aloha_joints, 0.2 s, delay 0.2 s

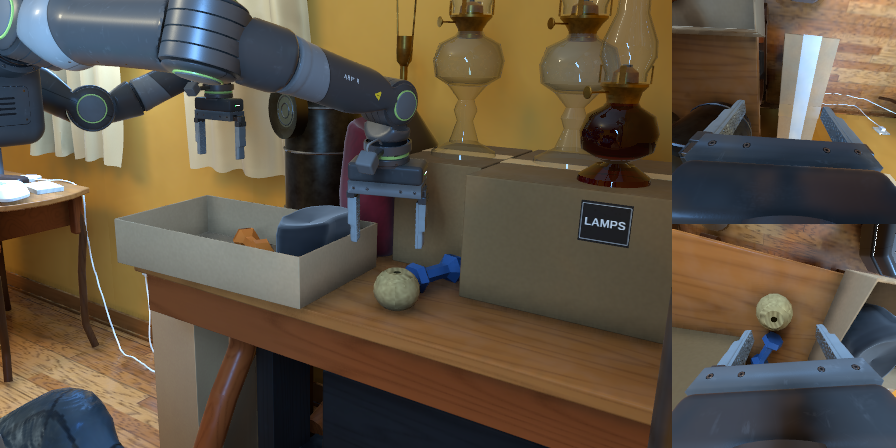R joints -17 88 81 97 -67 -33, 362 -665 116, 13 5 -99, -30 96 1, 90. L joints 63 -22 55 -3 -115 30, 594 -82 163, 0 0 -100, 0 100 0, 110. Torso joints 597. Camera -484 -1159 396, 79 55 -26, 57 -82 1
[1.106, -0.381, 0.956, -0.061, -2.004, 0.531, 1.00, -0.297, 1.544, 1.410, 1.688, -1.168, -0.573, 0.82, 0.597]

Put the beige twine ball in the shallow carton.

[1.106, -0.380, 0.956, -0.061, -2.004, 0.531, 1.00, -0.276, 1.502, 1.354, 1.653, -1.172, -0.583, 0.82, 0.597]
